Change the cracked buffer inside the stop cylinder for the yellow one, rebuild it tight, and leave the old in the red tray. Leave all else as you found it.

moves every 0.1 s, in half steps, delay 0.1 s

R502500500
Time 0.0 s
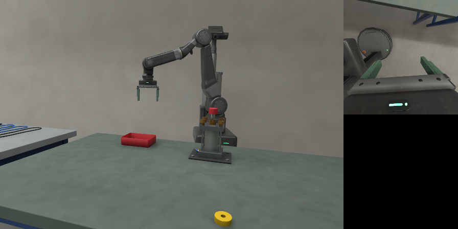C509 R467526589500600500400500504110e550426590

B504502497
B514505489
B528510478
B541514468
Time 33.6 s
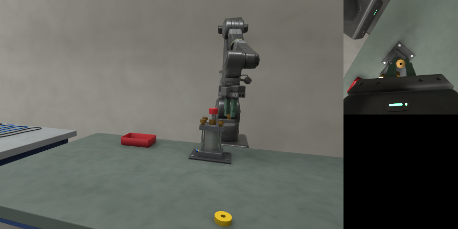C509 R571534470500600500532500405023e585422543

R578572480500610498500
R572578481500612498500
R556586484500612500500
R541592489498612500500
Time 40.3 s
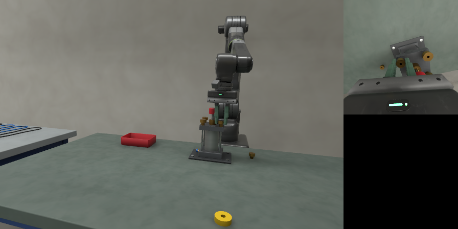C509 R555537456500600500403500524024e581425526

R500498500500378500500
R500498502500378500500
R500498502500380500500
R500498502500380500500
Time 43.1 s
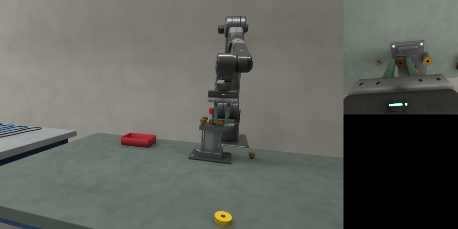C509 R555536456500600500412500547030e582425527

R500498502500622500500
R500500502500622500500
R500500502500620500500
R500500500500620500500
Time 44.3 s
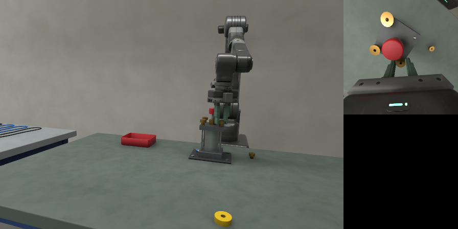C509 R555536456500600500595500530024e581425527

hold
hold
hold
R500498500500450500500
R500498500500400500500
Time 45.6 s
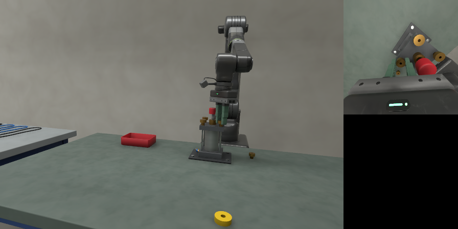C509 R555536456500600500439500580024e581425527

R500498500500378500500
R500498500500380500500
R500498500500380500500
R500498500500378500500
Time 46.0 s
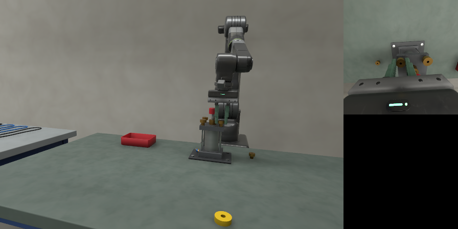C509 R555536456500600500400500502024e581425527

R500498500500378500500
R500498500500380500500
R500498500500380500500
R500498500500378500500
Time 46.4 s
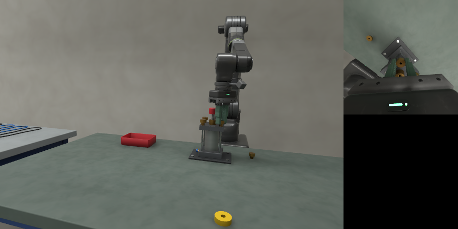C509 R555536456500600500436500424024e581425527

R500498500500378500500
R500498500500380500500
R500498500500380500500
R500498500500378500500
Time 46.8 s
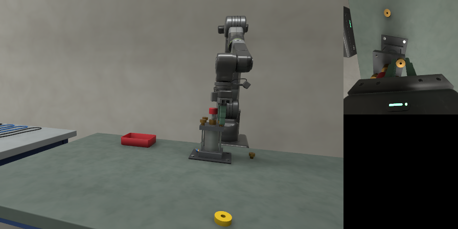C509 R555536456500600500530500405024e581425527

R500498500500378500500
R500498500500388500510
R500498500500428500506
R500498500500480500500
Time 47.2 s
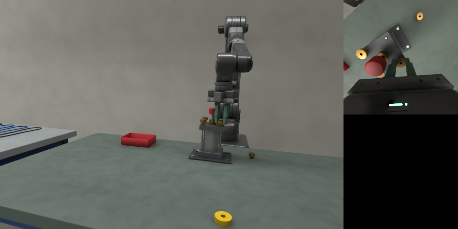C509 R555536456500600500581500442024e581425527

R500498500500544500500
R500498502500594500500
R500500502500616500500
R500500502500620500500
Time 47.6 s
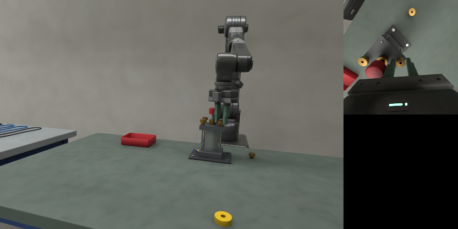C509 R555536456500600500539500408030e581425527

R500500502500622500500
R500498502500622500500
R500498502500620500500
R500500502500620500500
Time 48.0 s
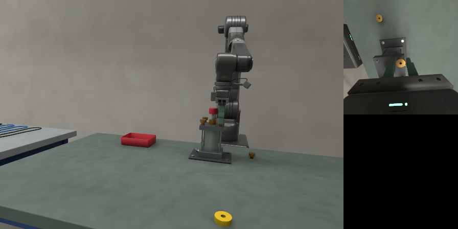C509 R555536456500600500452500412030e582425527

R500500502500622500500
R500500500500622500500
R500498500500620500500
R500498502500620500500
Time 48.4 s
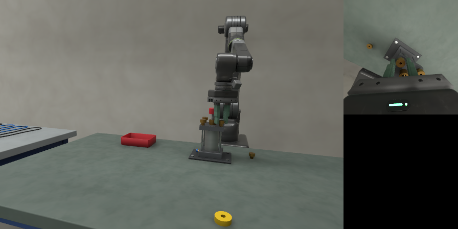C509 R555536456500600500400500493030e581425527

R500500502500620500500
R500500502500620500500
R500500500500622500500
R500498500500622500500
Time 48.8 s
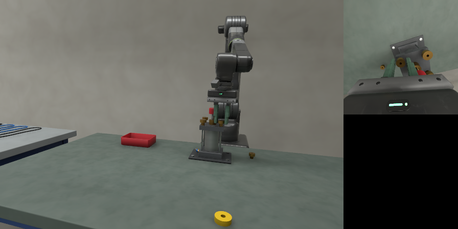C509 R555536456500600500425500566030e581425527

R500498502500620500500
R500500502498620500500
R500500502498622500500
R500498502500622500500
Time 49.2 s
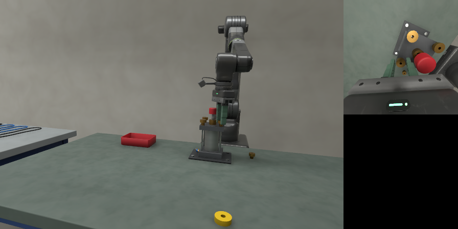C509 R555536456500600500504500600030e582425527

R500498500500620500500
R500500500500620500500
R500500502500620500500
R500500502500614500470
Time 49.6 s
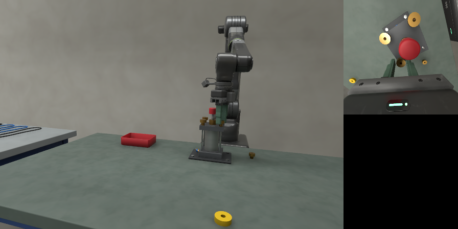C509 R555536456500600501581500559030e581425527

R500500502498572500500
R500498500498528500500
R500498502500506500500
hold
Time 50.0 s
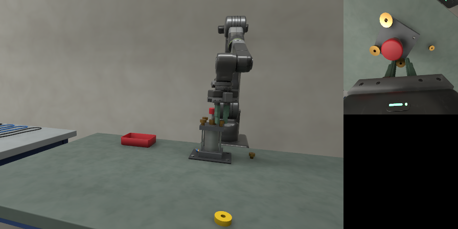C509 R555536456500600500595500530024e581425527

hold
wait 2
R500498500500450500500
R500498500500400500500
R500498500500380500500
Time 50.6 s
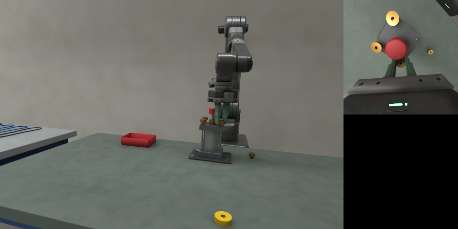C509 R555536456500600500579500561024e582425527

R500498500500380500500
R500498500500380500500
R500498500500380500500
R500498500500380500500
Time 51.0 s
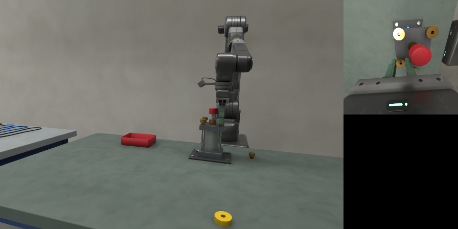C509 R555536456500600500502500600024e581425527

R500498502500378500500
R500498502500378500500
R500498502500380500500
R500498502500380500500
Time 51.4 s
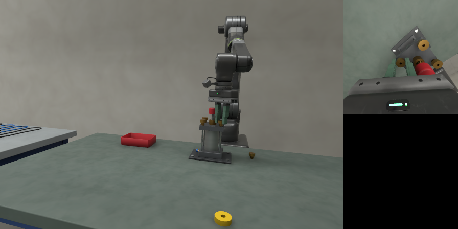C509 R555536456500600500423500564024e581425527

R500498502500378500500
R500498502500378500500
R500498502500380500500
R500498502500380500500
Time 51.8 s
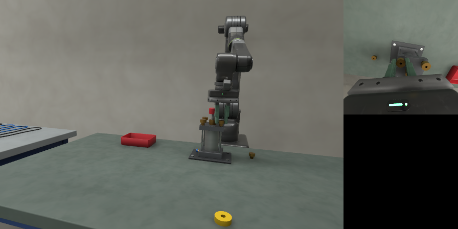C509 R555536456500600500402500480024e581425527

R500498502500378500500
R500498502500378500500
R500498502500380500500
R500498502500380500500
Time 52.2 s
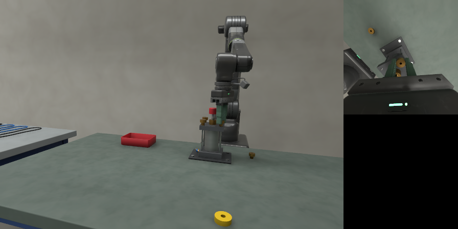C509 R555536456500600500454500411024e582425527

R500498500500378500500
R500498500500378500500
R500498500500380500500
R500498500500380500500
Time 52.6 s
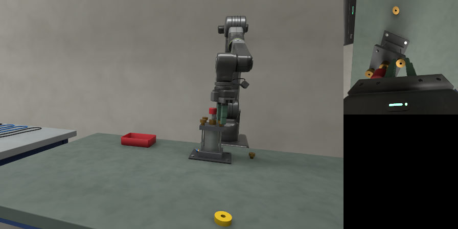C509 R555536456500600500541500409024e582425527

R500498500500386500510
R500498500500426500506
R500498500500480500500
R500498500500544500500
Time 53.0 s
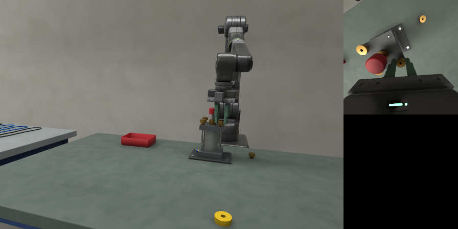C509 R555536456500600500582500442030e582425527

R500498502500594500500
R500500502500616500500
R500500502500620500500
R500500502500622500500
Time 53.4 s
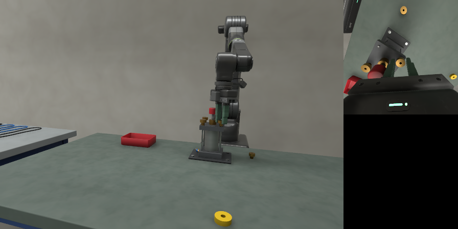C509 R555536456500600500518500402030e582425527

R500498502500622500500
R500498502500620500500
R500500500500620500500
R500500500500622500500
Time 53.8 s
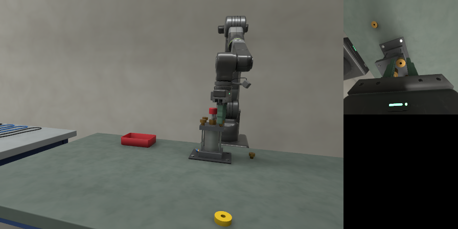C509 R555536456500600500434500425030e582425527

R500500502500622500500
R500498502500620500500
R500498502500620500500
R500500500500620500500
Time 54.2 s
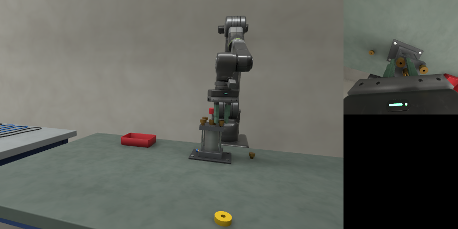C509 R555536456500600500401500516030e582425527

R500500502500622500500
R500500502500622500500
R500498502500620500500
R500498500500620500500
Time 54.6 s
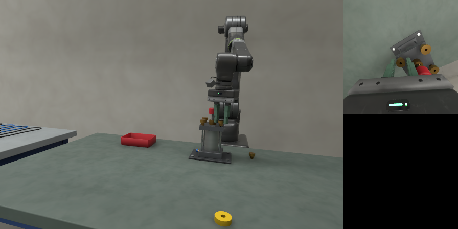C509 R555536456500600500441500581030e582425527

R500500500500620500500
R500500502498622500500
R500500502498622500500
R500498502500620500500
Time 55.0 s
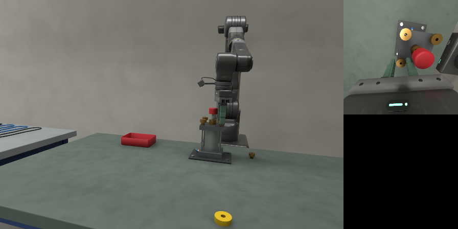C509 R555536456500600500537500593030e582425527

R500498500500620500500
R500500500500620500500
R500500502500614500470
R500500502500574500500
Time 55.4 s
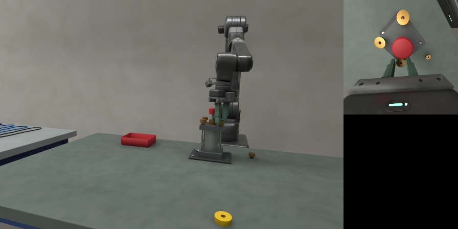C509 R555536456500600500594500535030e581425527

R500498502500528500500
hold
hold
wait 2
R500498500500452500500
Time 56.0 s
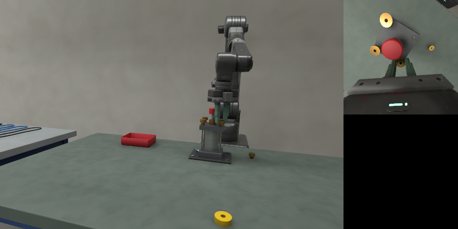C509 R555536456500600500595500530024e582425527

R500498500500402500500
R500498500498380500500
R500498500500378500500
R500498500500380500500
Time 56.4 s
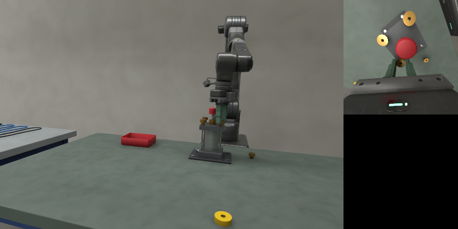C509 R555536456500600500555500584024e582425527

R500498500500380500500
R500498500500378500500
R500498500500378500500
R500498500500380500500
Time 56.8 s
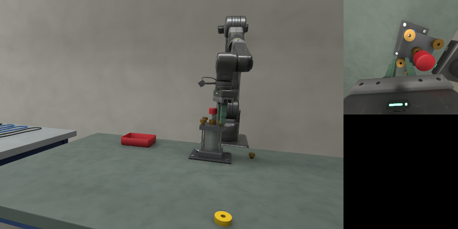C509 R555536456500600500469500595024e582425527

R500498500500380500500
R500498500500378500500
R500498500500378500500
R500498500500380500500
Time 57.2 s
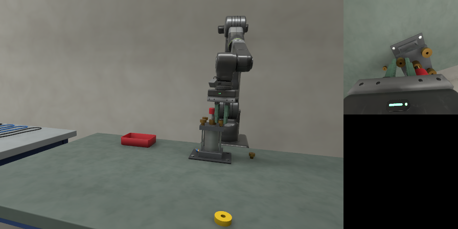C509 R555536456500600500406500535024e582425527

R500498500500380500500
R500498500500378500500
R500498500500378500500
R500498500500380500500
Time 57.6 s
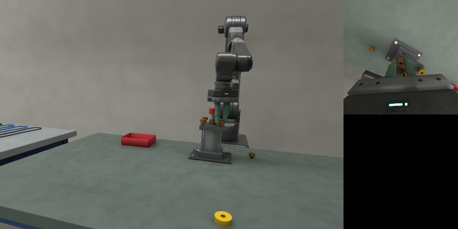C509 R555536456500600500414500449024e581425527

R498498502500380500500
R498498502500378500500
R498498502500378500500
R498498500500380500500
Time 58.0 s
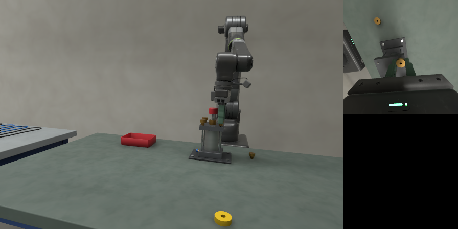C509 R555536456500600500498500400023e582425527

R498498500500380500500
R498498500500378500500
R498498500500386500510
R498498500500428500507
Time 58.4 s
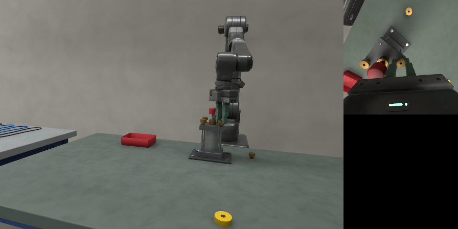C509 R555536456500600500569500427023e582425527

R500498500500480500500
R500498500500544500500
R500500502500594500500
R498500502500616500500
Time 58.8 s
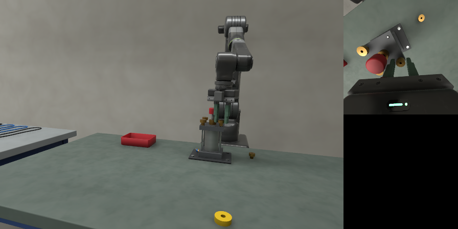C509 R555535456500600500567500426030e582425527

R500500502500620500500
R500500502500622500500
R500500502500622500500
R500498500500620500500
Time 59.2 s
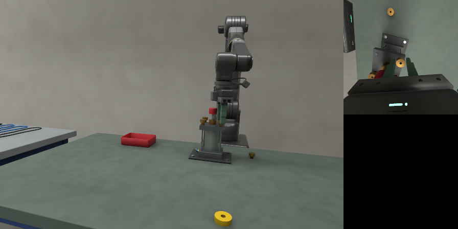C509 R555536456500600500473500404030e581425527

R500498500500620500500
R500500502500622500500
R500500502500622500500
R500500502500620500500
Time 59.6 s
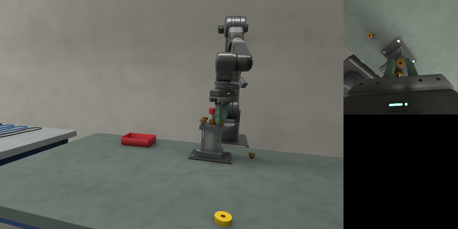C509 R555536456500600500413500451030e582425527

R500500502500620500500
R500500502500620500500
R500498500500620500500
R500498500500622500500
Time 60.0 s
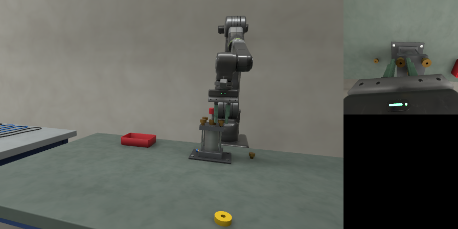C509 R555536456500600500407500537030e582425527

R500500502500622500500
R500500502500620500500
R500500502500620500500
R500500500498622500500
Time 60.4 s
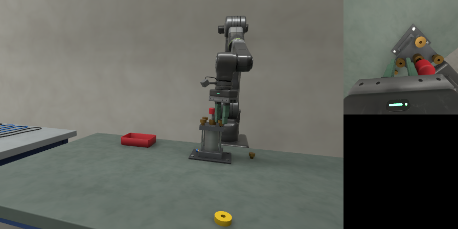C509 R555536456500600501471499596030e582425527

R500500500498622500500
R500498502500620500500
R500498502500620500500
R500500502500620500500
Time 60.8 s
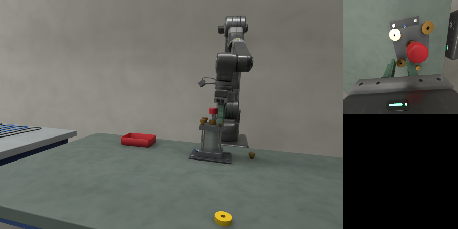C509 R555536456500600500557500582030e582425527

R500500502500612500470
R500500500500574500500
R500500500498530500500
hold
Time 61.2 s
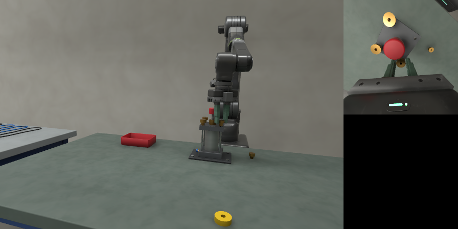C509 R555536456500600501595500530024e582425527

hold
hold
hold
R500498500500450500500
R500498500500400500500
